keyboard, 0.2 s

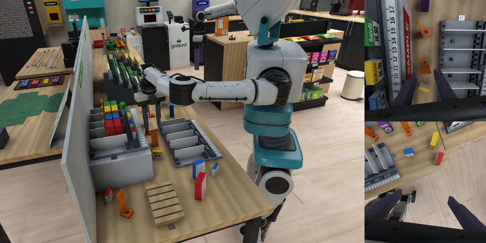R 84 415 1419, 0 100 0, 22 0 98, 128. L -154 580 1018, 0 100 0, 89 0 45, 48. Base. Camera 706, -1 49 87, 100 3 0

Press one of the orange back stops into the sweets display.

L> w1
